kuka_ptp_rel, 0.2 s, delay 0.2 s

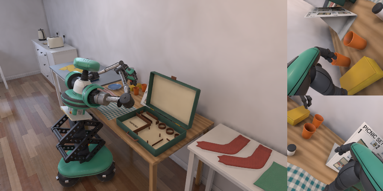R joints 113 68 -60 133 80 -97 61, 461 -195 202, 1 0 -100, 100 0 1, 96, tips 15 -12 123, 24 105 124, 6 106 125, -10 40 66, -21 39 60. L joints 94 28 -53 67 97 -70 -68, 702 70 126, 38 -18 -91, 4 98 -18, 82, tips 15 1 124, 24 -96 126, 6 -95 125, -10 -40 66, -21 -39 60. Torso joints 113. Base. Camera -482 -1553 973, 56 69 -47, 77 -64 -1

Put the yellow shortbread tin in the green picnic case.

L: PTP_REL {A1 -1.97, A2 -0.29, A3 -0.09, A4 -0.28, A5 -0.54, A6 1.40, A7 -1.36}
L: GRIP(81.6)
